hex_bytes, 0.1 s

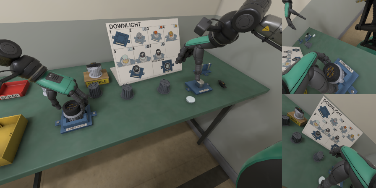R 184 241 403, 0 100 0, -36 0 93, 96, tips 15 -12 123, 21 106 124, 4 106 125, -13 107 122, -28 104 102. L -238 361 304, 0 100 0, -100 0 -7, 71, tips 15 -4 124, 24 -89 125, 6 -89 125, -10 -40 66, -21 -39 60. Base. Camera 1285, 4 69 73, 100 -5 0

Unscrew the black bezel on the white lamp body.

8008008008008008000008008008008008008008008008008008008008008008007FA8038018027F0A9A441800800800800800800800800800800800800800800800800800800
